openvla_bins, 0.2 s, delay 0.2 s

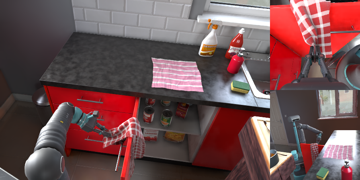R -139 218 1049, 78 53 33, -14 67 -73, 3. Camera 1619, 6 -73 -68

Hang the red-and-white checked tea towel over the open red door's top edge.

131 150 148 129 123 133 0
